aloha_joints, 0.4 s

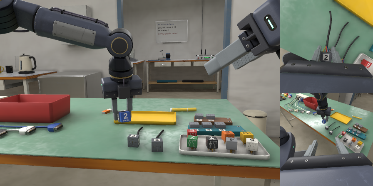R joints 0 14 -7 90 43 76 74, 473 -130 259, 13 85 -50, 99 -10 8, 57. L joints 18 33 40 92 -57 75 104, 517 232 92, 14 22 -97, 91 -42 4, 31. Torso joints 397. Camera 135 -316 280, 63 76 -18, 77 -64 -2
[0.319, 0.580, 0.699, 1.597, -0.997, 1.310, 1.812, 0.28, -0.003, 0.244, -0.114, 1.575, 0.748, 1.327, 1.300, 0.52, 0.397]

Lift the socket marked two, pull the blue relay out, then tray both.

[0.277, 0.667, 0.800, 1.359, -0.756, 1.392, 1.734, 0.00, -0.062, 0.251, -0.091, 1.558, 0.798, 1.141, 1.359, 0.44, 0.397]
